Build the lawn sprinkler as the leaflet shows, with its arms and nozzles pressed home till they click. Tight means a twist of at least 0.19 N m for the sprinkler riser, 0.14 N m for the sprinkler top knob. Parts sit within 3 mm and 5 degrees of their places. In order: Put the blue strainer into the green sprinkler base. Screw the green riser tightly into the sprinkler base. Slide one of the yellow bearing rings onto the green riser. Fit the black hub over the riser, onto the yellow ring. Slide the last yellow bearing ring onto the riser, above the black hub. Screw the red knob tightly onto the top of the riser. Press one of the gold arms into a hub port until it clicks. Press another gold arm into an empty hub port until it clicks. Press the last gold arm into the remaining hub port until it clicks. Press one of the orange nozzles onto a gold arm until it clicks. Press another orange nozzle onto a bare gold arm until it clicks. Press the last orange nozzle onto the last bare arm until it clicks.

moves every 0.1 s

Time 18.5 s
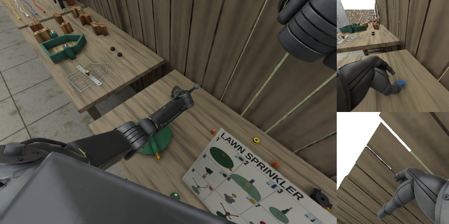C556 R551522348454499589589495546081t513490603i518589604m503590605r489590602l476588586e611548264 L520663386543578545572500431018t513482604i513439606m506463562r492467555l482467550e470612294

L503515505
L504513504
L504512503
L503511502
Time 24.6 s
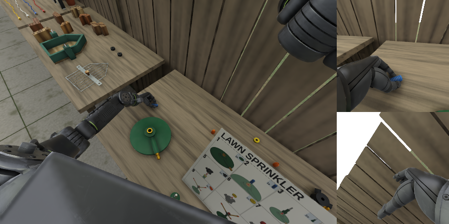C556 R551522348454499589589495546081t513490603i518589604m503590605r489590602l476588586e612548264 L481669372560579487478500402005t514474605i513451605m506462554r492464548l482465544e425612288

L500500499500501500500t499500500i500499500
L500500499t500501500i500498500l500500499
L500495499t500502499i500497499
L501488499t499504500i499496500
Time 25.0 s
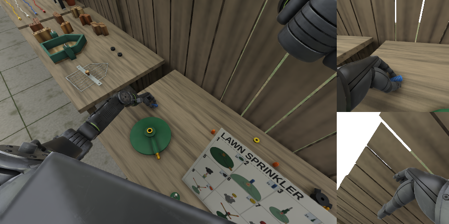C556 R551522348454499589589495546081t513490603i518589604m503590605r489590602l476588586e612548264 L481669371560579486478500403008t514476605i513449605m506462553r492464547l481465543e426613288

L502480498503499504500t499507500i499490500m500500502r500501503l501502502
L503474495507499511500t499505500i499492500m499501506l501503503
L506474491513498520500t499503500m499500505r500503504l500501504e486501488
L509477488519498528500m499500505r500501505l500500503e498509482
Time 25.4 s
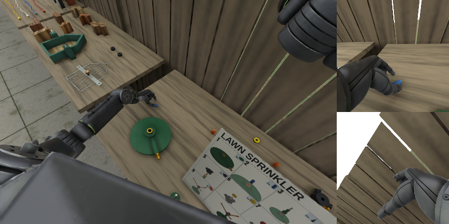C556 R551522348454499589589495546081t513490603i518589604m503590605r489590602l476588586e612548264 L482662370550586493478504402017t513481604i512440605m505463557r492466550l482467545e421611285

L512481486523497533500m500500504l501500502
L513484486525496537500m500501503l501500501
L515487485525495538500m500500503r500500502l500500501
L518490484524494539500l500500501
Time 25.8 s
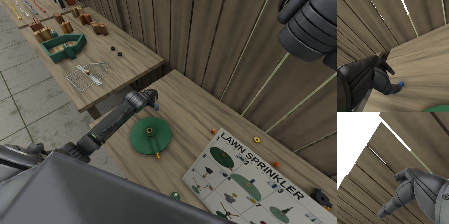C556 R551522348454499589589495546081t513490603i518589604m503590605r489590602l476588586e612548264 L484657367511597520477522405018t513482605i512439605m505464561r492466554l482467548e427618277

L522493482523492539500m500500501l500500501
L526497480522491540500l500500501
L529502481518489541500l500500501
L531507485512487541500l500500501
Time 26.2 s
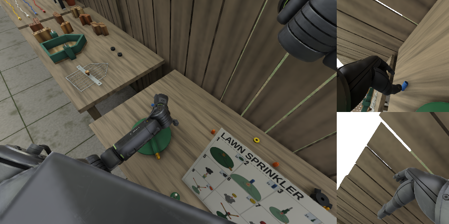C556 R551522348454499589589495546081t513490603i518589604m503590605r489590602l476588586e611548264 L491656361464583542473534410018t513482605i512439605m505464562r492466555l482467549e444625271

L521508499499487533500
L503507518483490521500
L488504528475493509500
L482502527477497500500
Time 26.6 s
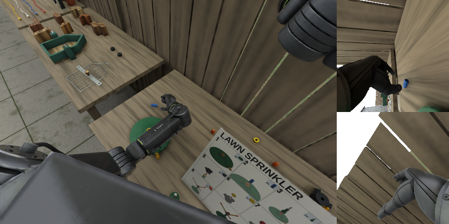C556 R551522348454499589589495546081t513490603i518589604m503590605r489590602l476588586e611548264 L493658365435572526477515404018t513482605i512439605m505464562r492467555l482467549e460622278

L485500519484499497500
L490499511491500497500
L495499504
L498499501498500499500
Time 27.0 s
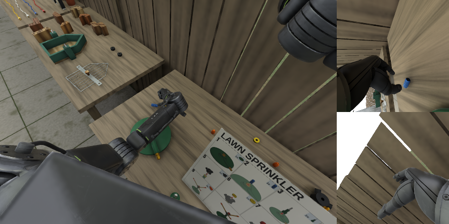C556 R551522348454499589589495546081t513490603i518589604m503590605r489590602l476588586e611548264 L489658369437576515478501402018t513482605i512439605m505464562r492467555l482467549e462620283

hold
hold
L499499499
hold
hold
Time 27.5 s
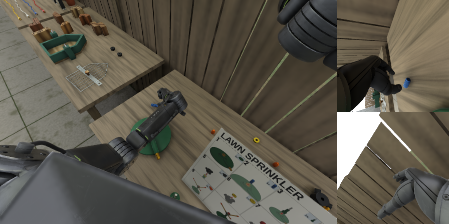C556 R551522348454499589589495546081t513490603i518589604m503590605r489590602l476588586e611548264 L489658369437577514478500402018t513482605i512439605m505464562r492466555l482467549e462620283

L499501499
L496506500500499500500
L493512501500498500500
L492515501500497500500
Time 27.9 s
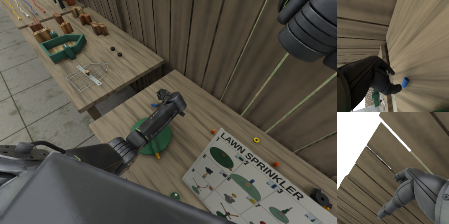C556 R551522348454499589589495546081t513490603i518589604m503590605r489590602l476588586e611548264 L488661370437577513480500402018t513482605i512439605m505464562r492466555l482467549e461620284

L492516501
L493515500
L493513500
L493512500
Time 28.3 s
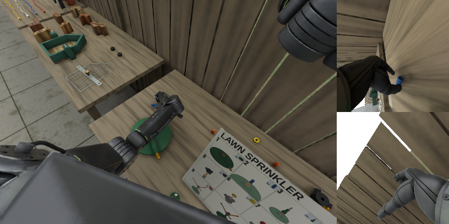C556 R551522348454499589589495546081t513490603i518589604m503590605r489590602l476588586e611548264 L485666370437577512481500402018t513482605i512439605m505464562r492467555l482467549e461619284

L494511500
hold
L498503500
hold
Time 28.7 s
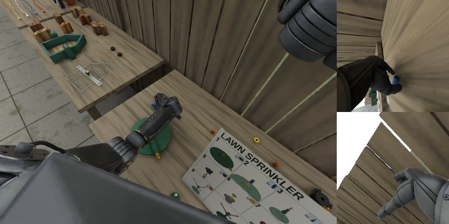C556 R551522348454499589589495546081t513490603i518589604m503590605r489590602l476588586e611548264 L484669370437577512481500402018t513482605i512439605m505464562r492466555l482467549e461619284

Lt500497500i500502500
Lt500495500i500504500
Lt500495500i500504500
Lt499495500i500505500
Lt499496500i500505500
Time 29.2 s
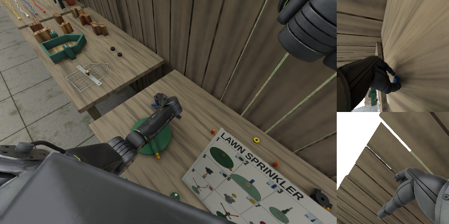C556 R551522348454499589589495546081t513490603i518589604m503590605r489590602l476588586e611548264 L484669371437577512481500402011t513477605i513443605m505464562r492467555l482467549e461619284

Lt500496500
Lt500496500i500505500
Lt500495500i500505500
Lt500495500i501505500
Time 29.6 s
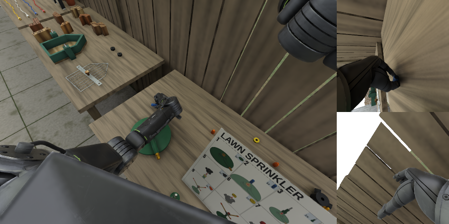C556 R551522348454499589589495546081t513490603i518589604m503590605r489590602l476588586e611548264 L484669371437577512481500402004t512473605i513448606m505464562r492466555l482467549e461619284

Lt501496499i501504499
Lt501492497i501508497m500500498r500499498l501500499
Lt502488495i502512495m500500497r500500497l501500498
hold
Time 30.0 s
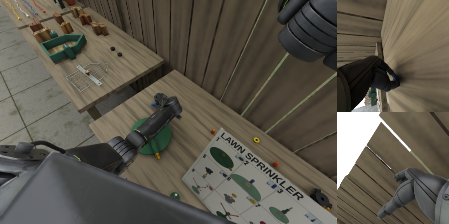C556 R551522348454499589589495546081t513490603i518589604m503590605r489590602l476588586e611548264 L484669371437577512481500402003t513472604i513449605m505463561r492466554l482467549e461619284

Lt501487496i502512496m500500497r500500498l500500498
Lr500500498l500500498
Lm500500497r500500498
hold
Lm500500497r500500498l500499498
L499498499
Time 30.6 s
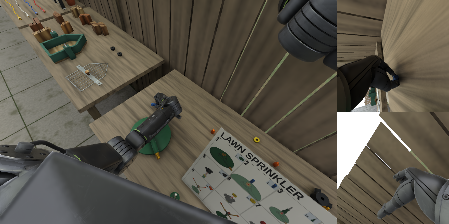C556 R551522348454499589589495546081t513490603i518589604m503590605r489590602l476588586e611548264 L484669371437577512481500402003t512471604i513449605m505463555r492466550l482466545e461619284

L499490499
L499481498500499499500m500499498r500499498l500499498
L498476493501498494500
L496475486501496486500
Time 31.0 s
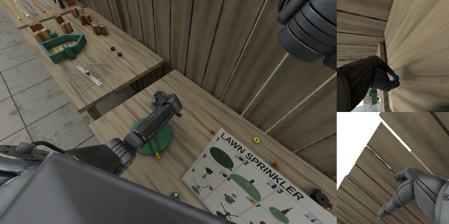C556 R551522348454499589589495546081t513490603i518589604m503590605r489590602l476588586e611548264 L484663369440579512483501402003t512471604i513449605m505462553r492466548l482465543e460620283

L493477474502493474500
L490478464503491464500t502488496r499499499
L488479457503489457500
L486480454503488454500e461511446
